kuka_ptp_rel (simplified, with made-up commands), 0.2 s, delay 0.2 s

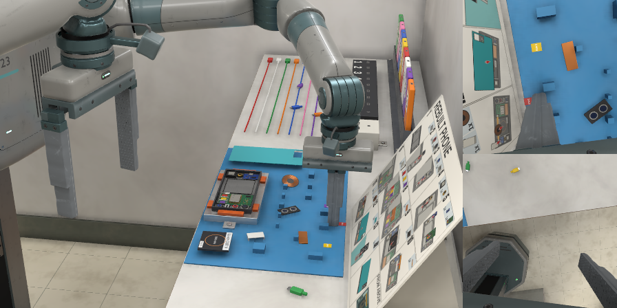R joints 120 54 -93 106 -66 106 -125, 523 -324 314, 0 0 -100, 0 -100 0, 128. L joints 97 31 -112 85 98 -73 -22, 681 202 12, 0 0 -100, -96 -28 0, 0. Torso joints 620. Base. Camera 1047 -1011 768, -39 81 -44, 90 43 -1

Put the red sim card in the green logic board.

L: PTP_REL {A1 -0.06, A2 0.03, A3 0.06, A4 -0.29, A5 0.03, A6 -0.06, A7 -0.30}
